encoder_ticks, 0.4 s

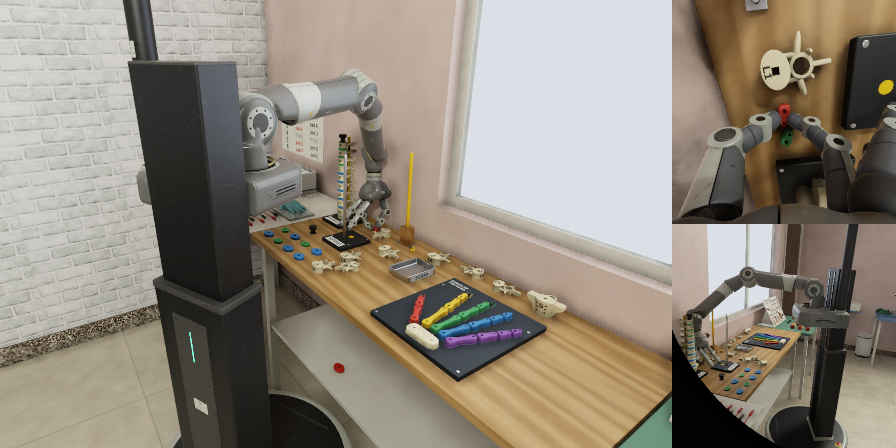R joints 13 79 28 62 -59 63 -142, 721 -2 25, -7 -7 -99, -85 53 2, 7, tips 0 -16 176, 30 124 157, 0 14 178, -30 124 157. Torso joints 876. Base. Camera -665 -705 644, 78 50 -37, 54 -84 0
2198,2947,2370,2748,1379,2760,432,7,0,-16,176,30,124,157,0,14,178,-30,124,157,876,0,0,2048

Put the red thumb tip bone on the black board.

2200,2938,2371,2756,1382,2766,428,0,0,-12,175,30,114,165,0,9,177,-30,115,165,876,0,0,2048
